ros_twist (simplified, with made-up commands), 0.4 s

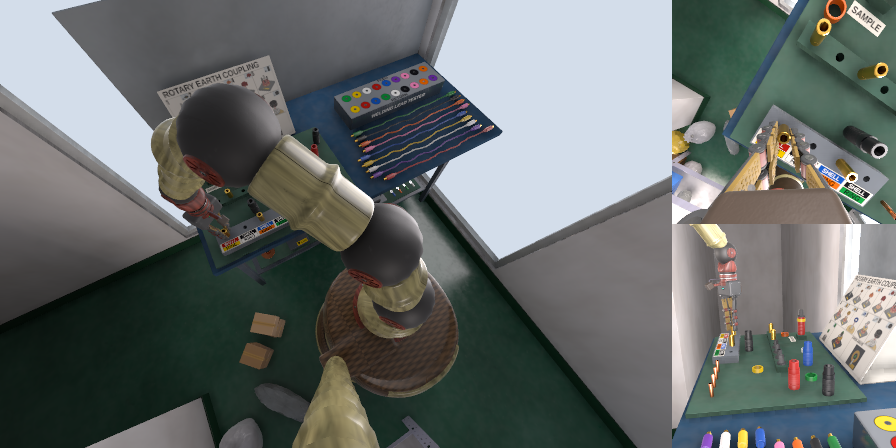R 509 337 939, 2 1 -100, 58 -82 0, 18. Camera 30 167 1735, 36 -21 -91, -48 -88 1

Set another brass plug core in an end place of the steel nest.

twist: {linear: {x: 0.001, y: 0.001, z: -0.007}, angular: {x: 0.00, y: 0.00, z: 0.00}}
gripper: {position: 0.011}
